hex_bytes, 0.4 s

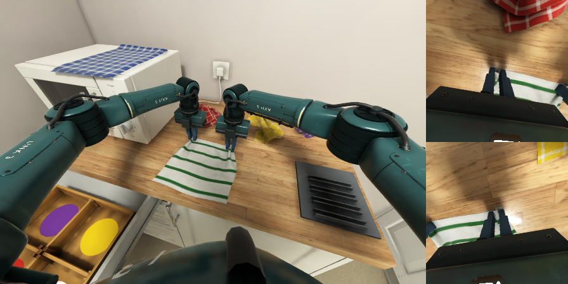R 68 423 443, 0 100 0, 95 0 -32, 11. L -85 423 501, -1 100 1, 95 1 -32, 11. Base. Head 8 42. Camera 586, 0 67 74, 100 0 0

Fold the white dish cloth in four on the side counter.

8067DA8007FD7EF7FEF3A8008187FF7E57F5802F3C800800800800800
